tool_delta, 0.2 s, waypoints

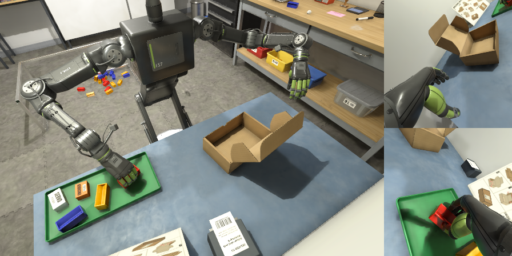R -288 730 404, -1 100 0, 89 1 -45, 13, tips 16 34 122, 20 64 125, 4 59 124, -12 60 122, -27 66 109. L 439 607 757, -3 98 -17, 18 17 97, 80, tips 15 1 124, 21 -94 126, 4 -95 125, -13 -95 121, -28 -96 106. Base. Camera 760, -3 74 67, 100 4 0

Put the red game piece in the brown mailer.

R500501458500500500488t500512496i500490498m500499500r500501500l500497499 L500500500t500500500i500500500m500501500r500500500l500500500 B500500500
